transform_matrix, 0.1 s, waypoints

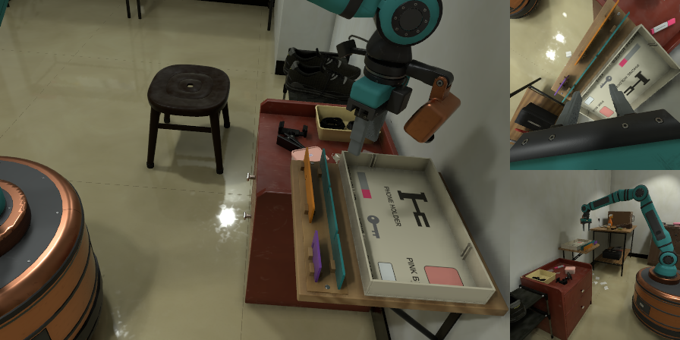R 894 -56 816, 0 0 -100, 63 78 0, 51. Base. Camera 691 -646 1209, 3 78 -63, 100 3 8
matrix: -0.775 0.632 -0.003 0.894 0.632 0.775 0.005 -0.056 0.005 0.002 -1.000 0.816; gripper: 0.051
base: 0.000 0.000 0.000

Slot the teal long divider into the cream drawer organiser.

matrix: -0.474 0.880 0.003 0.882 0.880 0.474 -0.001 -0.054 -0.002 0.002 -1.000 0.779; gripper: 0.034
base: 0.000 -0.001 0.000
